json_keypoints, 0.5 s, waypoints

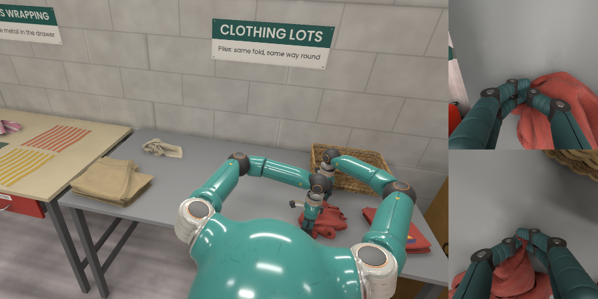R 620 -157 17, 0 -1 -100, 50 -86 0, 0, tips 0 -8 144, 12 -2 144, -12 5 147. L 411 -106 17, 0 0 -100, 100 2 0, 0, tips 0 0 143, 12 3 144, -12 3 145. Base. Camera -399 9 828, 82 24 -52, 31 -95 4
{"right": {"points": [620.0, -156.5, 137.4, 614.5, -148.6, 17.4, 624.6, -165.9, 17.4], "thumb": [0.0, -7.5, 144.4], "index": [11.5, -2.4, 143.9], "middle": [-11.5, 4.7, 147.4]}, "left": {"points": [411.3, -106.4, 137.3, 421.4, -105.9, 17.3, 401.4, -106.4, 17.3], "thumb": [0.0, 0.4, 142.7], "index": [11.5, 2.6, 144.2], "middle": [-11.5, 2.5, 145.2]}, "base": [0.0, 0.0, 0.000]}

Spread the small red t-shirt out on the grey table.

{"right": {"points": [619.3, -157.4, 143.5, 614.2, -149.2, 23.5, 623.9, -166.7, 23.5], "thumb": [0.0, 15.9, 130.4], "index": [11.5, -16.5, 135.7], "middle": [-11.5, -17.5, 135.4]}, "left": {"points": [411.8, -103.9, 146.8, 421.9, -103.7, 26.8, 401.9, -103.8, 26.8], "thumb": [0.0, -18.2, 130.3], "index": [11.5, 16.9, 135.7], "middle": [-11.5, 19.2, 134.9]}, "base": [-0.1, 0.2, 0.000]}
